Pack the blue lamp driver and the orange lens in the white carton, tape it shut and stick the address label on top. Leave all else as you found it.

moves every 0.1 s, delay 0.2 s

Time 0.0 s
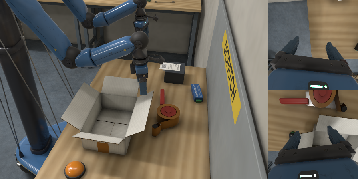C536 R510669485506600500509500400094e432637498 L515669606509600498458502409094e435639612

hold
R499498496500501499500 L500497504500499498500
R498495490499502497500 L501492510500498494500
R496491481499504495500 L502484520501496489500
R494486471498507493500 L502476530501493484500
R493483465497508491500 L503471535501492481500
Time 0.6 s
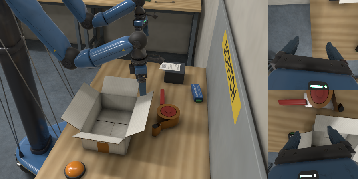C536 R510668482509600500507499400094e432638497 L516667609515599498460504409094e434640612

R492483464497508490500 L503470536501492480500
R494486469498507492500 L502474531501494483500
R496491478499505495500 L502482522500496488500
R499495488499502497500 L502490512500497493500
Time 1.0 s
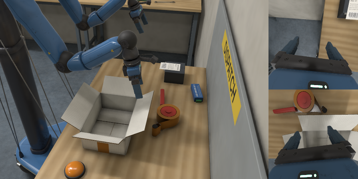C536 R507661467522597494494495400094e427640493 L517654625542591503474515405094e426644617

R500498496
hold
hold
hold
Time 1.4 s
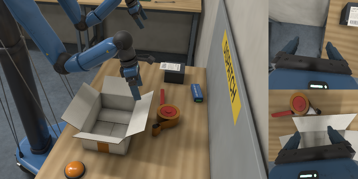C536 R506659463526596493491495401094e425641491 L518651629550586504478517404094e423646619

B501500497
B503498488
B507497475
B511495463
